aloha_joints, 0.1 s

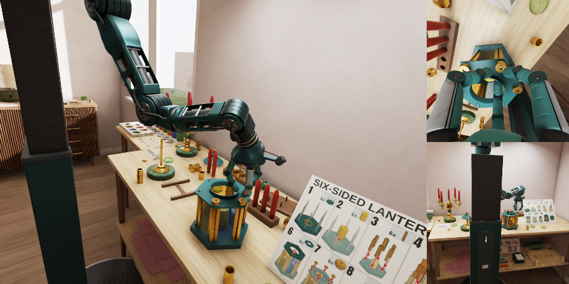R joints 65 27 77 35 -85 119, 338 -411 200, 0 0 -100, -100 3 0, 23, tips 0 -20 151, 17 10 150, -17 10 150. Torso joints 832. Base. Camera -101 -814 544, 58 75 -33, 81 -58 9
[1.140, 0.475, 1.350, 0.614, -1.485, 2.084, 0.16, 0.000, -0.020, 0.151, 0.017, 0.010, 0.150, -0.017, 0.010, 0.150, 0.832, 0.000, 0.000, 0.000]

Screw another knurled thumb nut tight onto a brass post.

[1.042, 0.417, 1.502, 0.636, -1.651, 2.007, 0.06, 0.000, -0.018, 0.150, 0.014, 0.008, 0.149, -0.014, 0.008, 0.149, 0.832, 0.000, 0.000, 0.000]
